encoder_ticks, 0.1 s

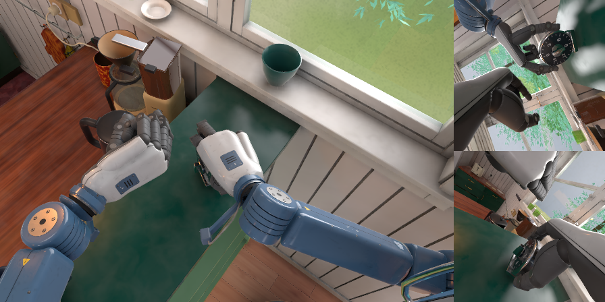R joints 10 -2 -61 105 -39 -73 46, 565 220 1219, 41 1 -91, 88 24 40, 109, tips 23 4 177, 33 137 180, 8 132 178, -14 61 80, -31 59 73. L joints -25 56 1 117 -25 24 -7, 625 356 1358, 98 -14 -11, 13 98 -13, 24, tips 21 -35 177, 22 -98 178, 9 -62 106, -14 -57 94, -30 -55 85. Torso joints 825. Camera 186 313 1968, 47 -16 -87, -23 -97 5
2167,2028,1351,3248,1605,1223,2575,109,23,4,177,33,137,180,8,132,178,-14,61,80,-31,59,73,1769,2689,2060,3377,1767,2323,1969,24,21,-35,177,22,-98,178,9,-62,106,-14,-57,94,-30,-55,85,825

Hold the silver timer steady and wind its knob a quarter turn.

2167,2028,1351,3248,1604,1223,2575,94,22,26,177,33,132,181,8,118,177,-14,60,80,-30,59,73,1790,2709,2051,3327,1753,2445,1938,24,21,-35,177,21,-98,178,8,-61,106,-14,-57,94,-30,-55,85,825
